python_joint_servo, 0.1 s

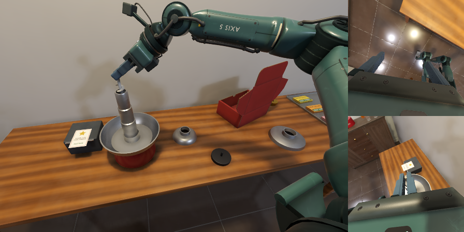R joints 109 45 -96 97 -64 45 -14, 542 -60 336, 36 70 -61, 89 -45 0, 7. L joints 45 87 -19 106 95 -115 19, 342 471 269, 0 0 -100, 0 -100 0, 110. Torso joints 335. Base. Head -24 39. Camera 108 -35 514, 71 -32 -63, -41 -91 0
right.servo_j([1.910, 0.777, -1.672, 1.701, -1.121, 0.781, -0.250])
right.gripper.move(0.007)
left.servo_j([0.784, 1.521, -0.338, 1.847, 1.663, -2.009, 0.324])
left.gripper.move(0.110)
torso.move(0.335)
base.move(0.000, 0.000, 0.000)
head.move(-0.421, 0.678)

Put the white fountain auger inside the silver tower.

right.servo_j([1.872, 0.786, -1.689, 1.724, -1.154, 0.740, -0.251])
right.gripper.move(0.000)
left.servo_j([0.783, 1.522, -0.339, 1.847, 1.664, -2.008, 0.324])
head.move(-0.420, 0.679)
